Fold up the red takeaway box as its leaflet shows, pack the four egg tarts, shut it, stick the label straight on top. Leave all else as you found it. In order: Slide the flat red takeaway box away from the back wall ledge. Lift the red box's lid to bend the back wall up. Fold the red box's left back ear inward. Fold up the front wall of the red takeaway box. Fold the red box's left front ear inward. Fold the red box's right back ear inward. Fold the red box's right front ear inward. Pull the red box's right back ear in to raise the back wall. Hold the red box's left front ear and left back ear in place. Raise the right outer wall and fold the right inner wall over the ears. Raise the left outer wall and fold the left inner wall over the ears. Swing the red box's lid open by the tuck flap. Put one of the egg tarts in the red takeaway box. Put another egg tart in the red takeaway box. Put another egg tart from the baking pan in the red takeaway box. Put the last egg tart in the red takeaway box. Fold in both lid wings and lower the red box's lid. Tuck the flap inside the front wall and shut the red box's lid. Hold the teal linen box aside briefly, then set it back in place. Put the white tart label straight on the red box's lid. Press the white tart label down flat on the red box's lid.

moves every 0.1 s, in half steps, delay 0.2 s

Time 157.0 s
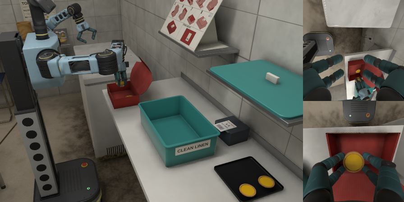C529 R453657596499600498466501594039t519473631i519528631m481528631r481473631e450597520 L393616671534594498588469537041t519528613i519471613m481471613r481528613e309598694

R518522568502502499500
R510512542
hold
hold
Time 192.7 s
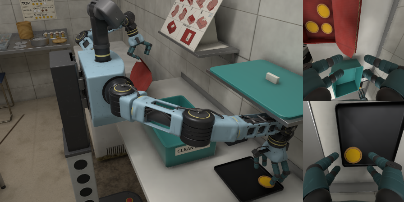C529 R607669423500600500467500594067t519459631i519542631m481542631r481458631e533604402 L486616589534594499587469538041t519528613i519471613m481471613r481528613e402598611

R505548497t500505500i500495500m500495500r500505500
R505554497t500505500i500495500m500495500r500505500
R500548498t500505500i500495500m500495500r500505500
R498534500t500505500i500495500m500495500r500505500
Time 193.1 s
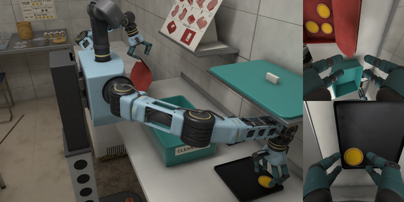C529 R608675423500600500467500594055t519465631i519536631m481537631r481464631e534606404 L486616589534594499587469538041t519528613i519471613m481471613r481528613e402598611

R498522500t500505500i500495500m500495500r500505500
R498512500t500505500i500495500m500495500r500505500
R498508500t500505500i500495500m500495500r500505500
Rt500499500i500501500m500501500r500505500
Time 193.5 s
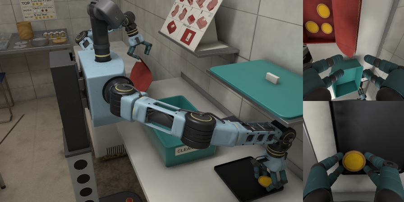C529 R608680423500600500467500594045t519471631i519532631m481531631r481469631e535608405 L486616589534594499587469538041t519528613i519471613m481471613r481528613e402598611

R498506500i500501500m500501500r500505500
Rt500503499i500495499m500495499r500504499
Rt500506499i500491499m500491499r500506499
hold
